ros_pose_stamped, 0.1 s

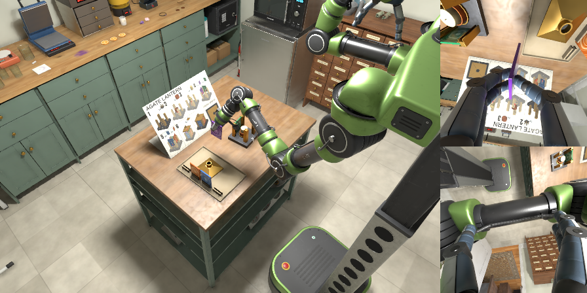R 275 -202 1552, 0 0 -100, 100 0 0, 126, tips 0 -75 146, 12 74 147, -12 74 147. L 677 182 1061, 46 -2 -89, -13 99 -9, 0, tips 0 7 144, 12 -8 147, -12 -9 146. Base. Camera -106 806 2025, 52 -42 -74, -66 -75 -3
right_pose: {position: {x: 0.2748, y: -0.2020, z: 1.5520}, orientation: {x: -0.707, y: -0.707, z: 0.001, w: 0.001}}
right_gripper: {position: 0.1261}
right_thumb: {thumb_x: 0.0000, thumb_y: -0.0748, thumb_z: 0.1456}
right_index: {index_x: 0.0115, index_y: 0.0736, index_z: 0.1467}
right_middle: {middle_x: -0.0115, middle_y: 0.0736, middle_z: 0.1467}
left_pose: {position: {x: 0.6766, y: 0.1823, z: 1.0613}, orientation: {x: -0.074, y: 0.968, z: -0.030, w: 0.236}}
left_gripper: {position: 0.0000}
left_thumb: {thumb_x: 0.0000, thumb_y: 0.0069, thumb_z: 0.1445}
left_index: {index_x: 0.0115, index_y: -0.0084, index_z: 0.1466}
left_middle: {middle_x: -0.0115, middle_y: -0.0088, middle_z: 0.1463}
base: {forward: 0.0000, left: 0.0000, turn_left: 0.000}

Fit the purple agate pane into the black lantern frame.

right_pose: {position: {x: 0.2748, y: -0.2021, z: 1.5520}, orientation: {x: -0.707, y: -0.707, z: 0.001, w: 0.000}}
left_pose: {position: {x: 0.6687, y: 0.1161, z: 1.0705}, orientation: {x: -0.082, y: 0.966, z: -0.029, w: 0.245}}
left_gripper: {position: 0.0003}
left_thumb: {thumb_x: 0.0000, thumb_y: -0.0192, thumb_z: 0.1285}
left_index: {index_x: 0.0115, index_y: 0.0155, index_z: 0.1327}
left_middle: {middle_x: -0.0115, middle_y: 0.0145, middle_z: 0.1339}
base: {forward: 0.0001, left: 0.0001, turn_left: 0.000}
